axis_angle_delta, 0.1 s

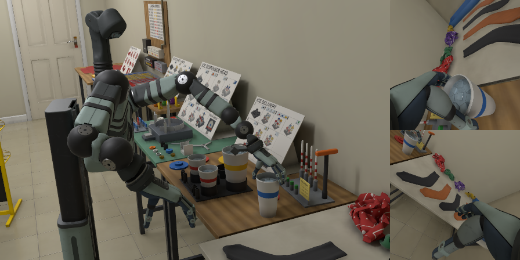R 214 -643 324, 0 0 -100, 100 0 0, 81, tips 13 -10 103, 18 89 104, 3 90 105, -11 90 102. L 600 -100 140, 1 0 -100, -76 65 -1, 81, tips 13 12 101, 17 -94 101, 3 -96 101, -11 -98 97. Base. Camera 186 -1502 813, 11 95 -31, 99 -13 -5

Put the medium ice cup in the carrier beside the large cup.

right position: 0.0 0.0 0.0
left position: 0.1 0.0 -0.1; thumb: 0.0 0.6 -0.2; index: 0.0 -0.2 -0.1; middle: 0.0 0.4 0.3; ring: 0.0 0.5 0.3
base: 0.0 0.0 0.0
